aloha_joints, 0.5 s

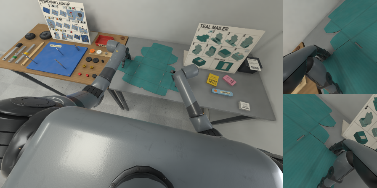R joints 11 16 -25 94 0 -75 41, 566 -182 824, -13 2 -99, 97 -20 -13, 96, tips 17 -13 122, 29 106 123, 6 108 125, -18 107 121. L joints 27 16 -8 71 20 -65 -1, 659 267 824, -12 3 -99, -97 18 13, 96, tips 17 13 122, 29 -107 123, 6 -108 125, -18 -107 121. Torso joints 723. Base. Head 12 66. Camera 108 12 1455, 40 9 -91, 21 -98 0
[0.465, 0.278, -0.142, 1.233, 0.343, -1.132, -0.014, 1.00, 0.017, 0.013, 0.122, 0.029, -0.107, 0.123, 0.006, -0.108, 0.125, -0.018, -0.107, 0.121, 0.194, 0.272, -0.434, 1.649, -0.008, -1.309, 0.720, 1.00, 0.017, -0.013, 0.122, 0.029, 0.106, 0.123, 0.006, 0.108, 0.125, -0.018, 0.107, 0.121, 0.723, 0.000, 0.000, 0.000, 0.210, 1.146]

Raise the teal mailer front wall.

[0.266, 0.246, -0.146, 1.504, 0.249, -1.218, 0.077, 1.00, 0.017, 0.013, 0.122, 0.029, -0.107, 0.123, 0.006, -0.105, 0.125, -0.018, -0.107, 0.121, 0.090, 0.317, -0.422, 1.773, 0.028, -1.317, 0.654, 1.00, 0.017, -0.012, 0.122, 0.029, 0.106, 0.124, 0.006, 0.104, 0.126, -0.018, 0.108, 0.120, 0.723, 0.000, 0.000, -0.001, 0.210, 1.146]
